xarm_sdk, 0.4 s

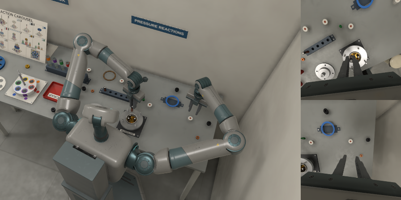R 537 -321 201, -1 0 -100, -4 -100 0, 36. L 414 23 161, 0 1 -100, -20 -98 -1, 14. Base. Camera -421 -423 1623, 52 21 -83, 46 -89 6
right.set_servo_cartesian([537.4, -321.1, 200.8, -179.9, 0.3, -2.1])
right.set_gripper_position(239)
left.set_servo_cartesian([414.5, 22.8, 161.2, -179.4, 0.3, -11.7])
left.set_gripper_position(91)
base.move(0.0, 0.0, 0.0)

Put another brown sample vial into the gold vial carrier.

right.set_servo_cartesian([537.4, -320.5, 200.8, -179.9, 0.3, -2.1])
left.set_servo_cartesian([404.9, 4.2, 149.4, -179.9, -0.1, -10.3])
left.set_gripper_position(52)
base.move(0.0, 0.1, 0.0)
